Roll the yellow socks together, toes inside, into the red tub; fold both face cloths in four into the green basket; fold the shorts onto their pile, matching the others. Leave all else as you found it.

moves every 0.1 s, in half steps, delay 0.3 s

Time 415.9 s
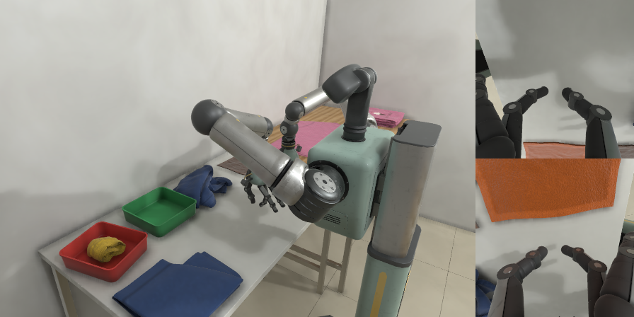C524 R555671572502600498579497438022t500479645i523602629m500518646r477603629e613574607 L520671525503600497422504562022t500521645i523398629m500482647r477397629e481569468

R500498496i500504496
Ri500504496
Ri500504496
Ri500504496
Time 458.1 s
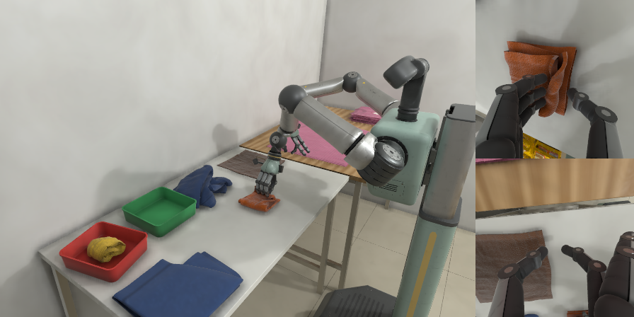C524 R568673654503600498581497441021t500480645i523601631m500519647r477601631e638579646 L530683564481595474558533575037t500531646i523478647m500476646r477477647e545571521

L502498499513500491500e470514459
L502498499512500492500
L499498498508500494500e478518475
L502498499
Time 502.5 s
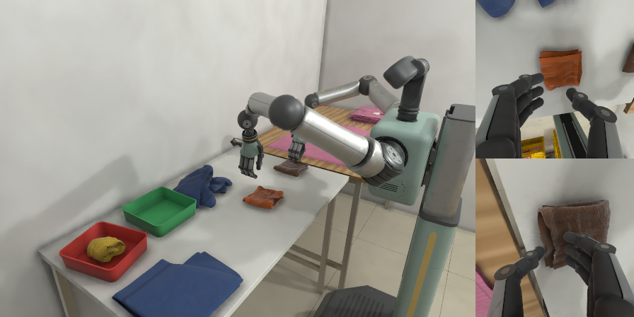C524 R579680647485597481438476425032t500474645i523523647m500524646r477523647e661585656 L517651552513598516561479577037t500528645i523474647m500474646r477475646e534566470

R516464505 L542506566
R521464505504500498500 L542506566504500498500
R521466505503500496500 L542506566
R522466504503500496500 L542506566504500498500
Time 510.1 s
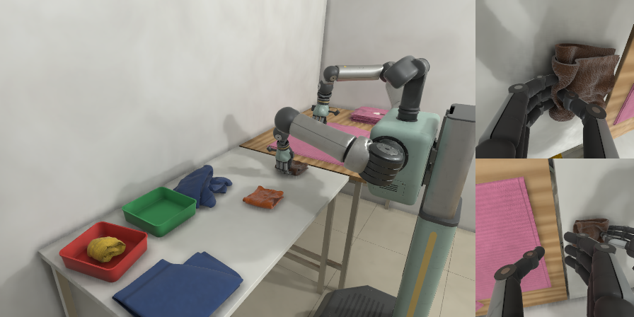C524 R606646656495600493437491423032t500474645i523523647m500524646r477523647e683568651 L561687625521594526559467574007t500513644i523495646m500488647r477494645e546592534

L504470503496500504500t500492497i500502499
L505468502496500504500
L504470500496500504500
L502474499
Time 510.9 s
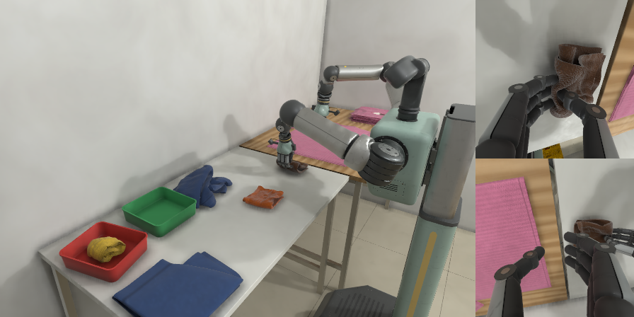C524 R606646656495600493437491423032t500474645i523523647m500524646r477523647e683568651 L562678626517596521560473575007t500513644i523495645m500488647r477494645e550586537

hold
hold
Li500492501r500492501
hold
Li500492501
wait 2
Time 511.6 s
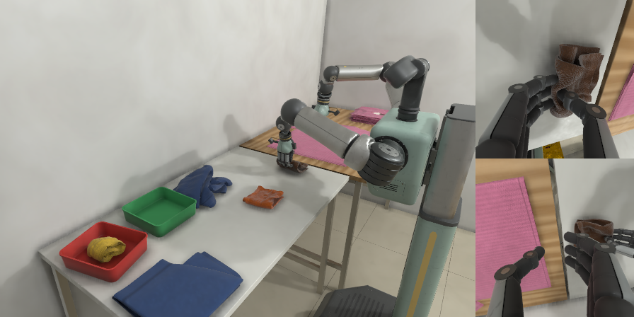C524 R606646656495600493437491423032t500474645i523523647m500524646r477523647e683568651 L562678626517597520560474576007t500513644i523494646m500488647r477493646e552585538

hold
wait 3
L500482496499500503500
L500466496496500504500
L499450494494500505500
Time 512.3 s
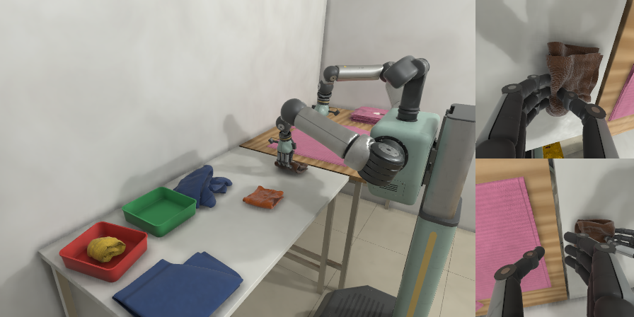C524 R606646656495600493437491423032t500474645i523523647m500524646r477523647e683568651 L562678626517597520560474576007t500512644i523486647m500488647r477486646e552585538

L495442491492500506500
L491438487492500506500
L487440484492498506500
L483442480492496506500
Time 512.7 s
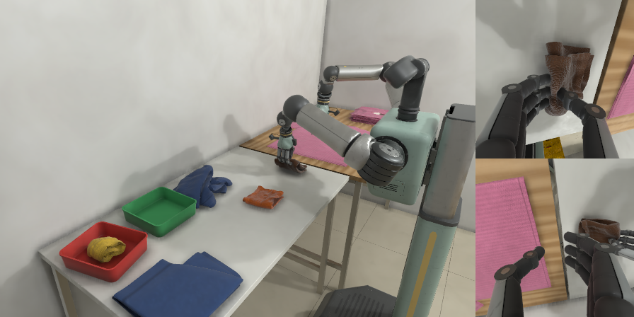C524 R606646656495600493437491423032t500474645i523523647m500524646r477523647e683568651 L562672626514597517561478576007t500512644i523486647m500488648r477486646e554581538

L479442477492496506500
L476448474494498505500
L474452471494498505500
L469456466496496504500
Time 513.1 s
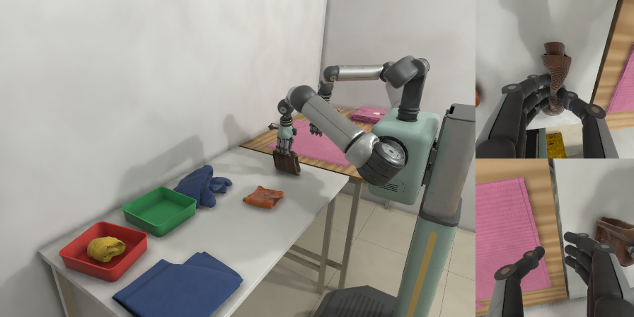C524 R606646656495600493437491423032t500474645i523523647m500524646r477523647e683568651 L559659623509599511560485578007t500512644i523486647m500487648r477486646e560572538

L466460463498496505500
L462466461501498506500
L461472459501498506500
L459472458501498506500
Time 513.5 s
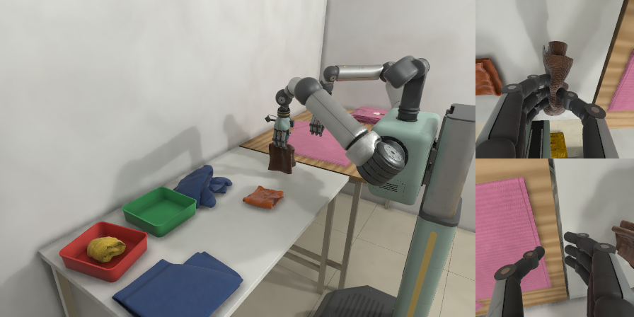C524 R606646656495600493437491423032t500474645i523523647m500524646r477523647e683568651 L552647616505600507559491581007t500511644i523486647m500487648r477486646e561564534

L460474460501498506500
L464476464502498504500
L468478467502498504500
L475484472500498504500
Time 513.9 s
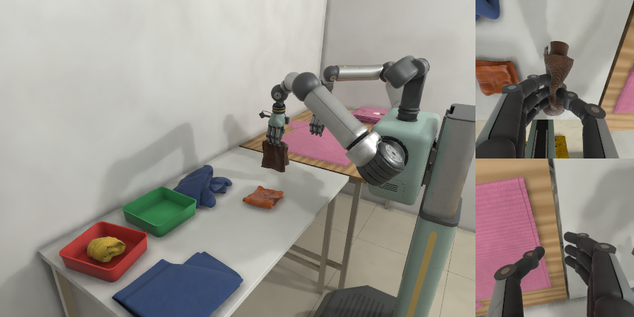C524 R606646656495600493437491423032t500474645i523523647m500524646r477523647e683568651 L544641609500600508558493581007t500511644i523486647m500487648r477486646e558560527

L483488480
L492492488
hold
hold
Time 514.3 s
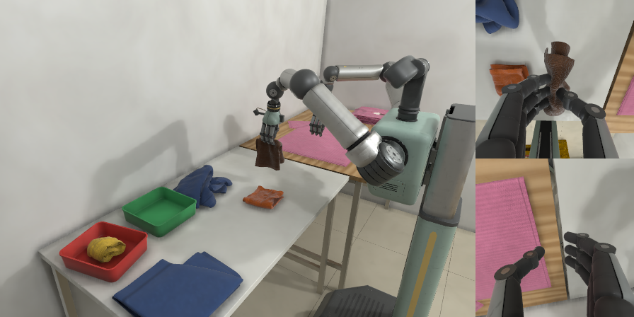C524 R606646656495600493437491423032t500474645i523523647m500524646r477523647e683568651 L536637602497600509557494582007t500511644i523486647m500487648r477486646e556556520

hold
hold
hold
hold
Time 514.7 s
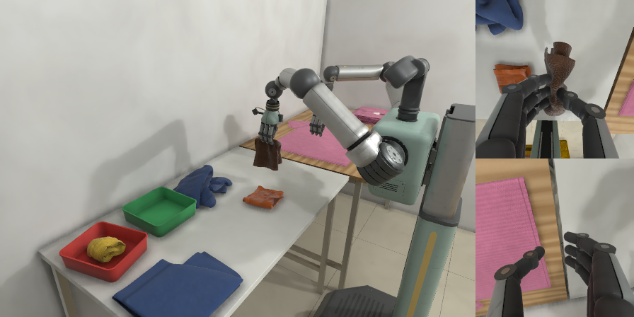C524 R606647656495600493437491423032t500474645i523523647m500524646r477523647e683568651 L535636602497600509557495582007t500511644i523486647m500487648r477486646e556556520

hold
hold
hold
hold
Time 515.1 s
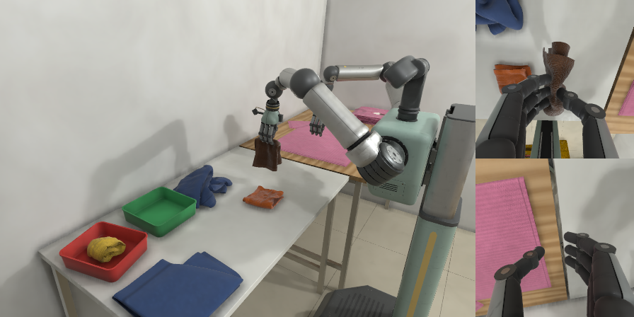C524 R606646656495600493437491423032t500474645i523523647m500524646r477523647e683568651 L535636602497600509557495582007t500511644i523486647m500487648r477486646e556556520

hold
hold
hold
hold
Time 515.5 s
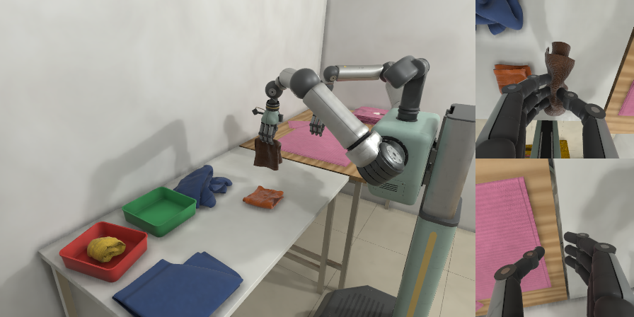C524 R606646656495600493437491423032t500474645i523523647m500524646r477523647e683568651 L535636602497600509557495582007t500511644i523486647m500487648r477486646e556556520

hold
hold
hold
hold
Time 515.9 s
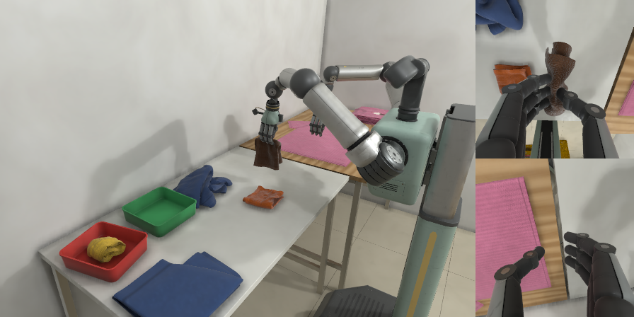C524 R606646656495600493437491423032t500474645i523523647m500524646r477523647e683568651 L535636602497600509557495582007t500511644i523486647m500487648r477486646e556556520

hold
hold
hold
hold
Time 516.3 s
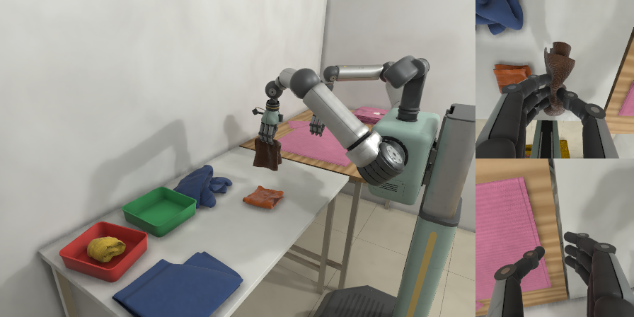C524 R606646656495600493437491423032t500474645i523523647m500524646r477523647e683568651 L535636602497600509557495582007t500511644i523486647m500487648r477486646e556556520

hold
hold
hold
hold
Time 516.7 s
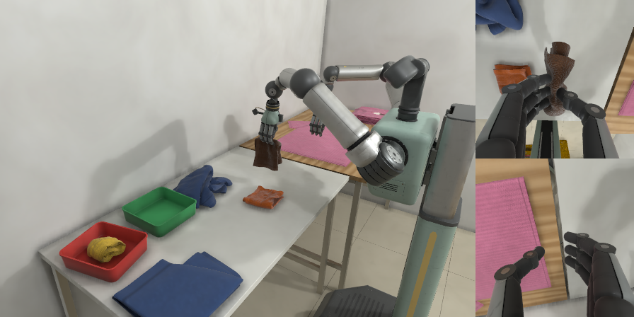C524 R606646656495600493437491423032t500474645i523523647m500524646r477523647e683568651 L535636602497600509557495582007t500511644i523486647m500487648r477486646e556556520

hold
hold
hold
hold
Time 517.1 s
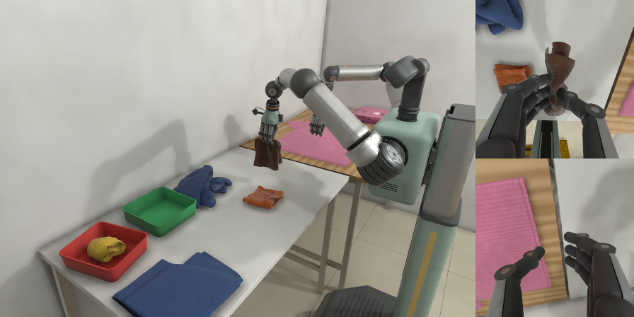C524 R606646656495600493437491423032t500474645i523523647m500524646r477523647e683568651 L535636602497600509557495582007t500511644i523486647m500487648r477486646e556556520

hold
hold
hold
hold
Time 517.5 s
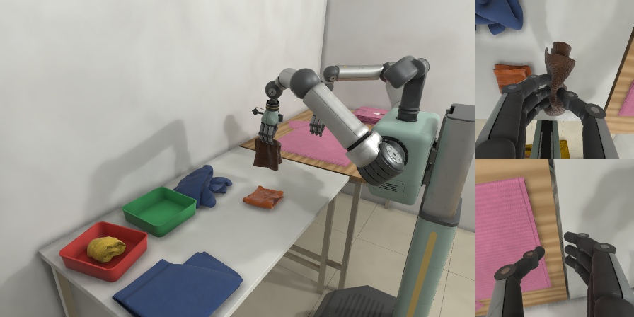C524 R606646656495600493437491423032t500474645i523523647m500524646r477523647e683568651 L535636602497600509557495582007t500511644i523486647m500487648r477486646e556556520

hold
hold
hold
hold
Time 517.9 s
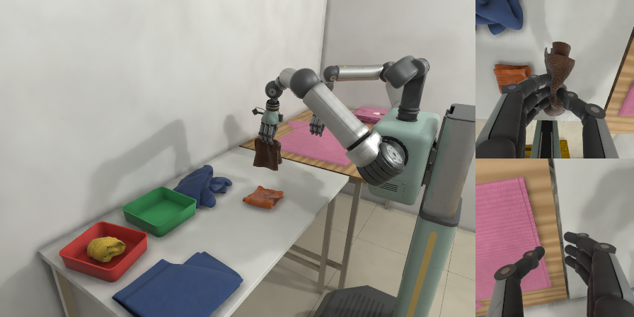C524 R606646656495600493437491423032t500474645i523523647m500524646r477523647e683568651 L535636602497600509557495582007t500511644i523486647m500487648r477486646e556556520

hold
hold
hold
hold
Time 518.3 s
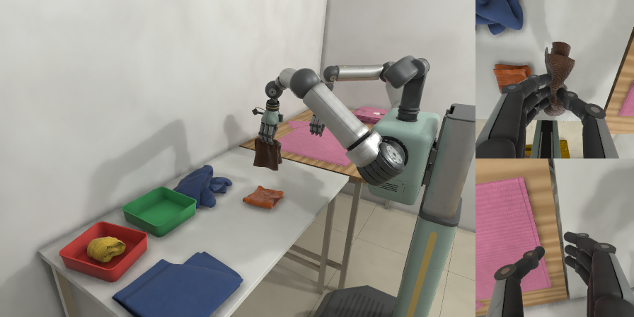C524 R606646656495600493437491423032t500474645i523523647m500524646r477523647e683568651 L535636602497600509557495582007t500511644i523486647m500487648r477486646e556556520

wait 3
B500501500
B503507500
B509518500
B516531500
B521541500
L491502491 B524548500
B526552500
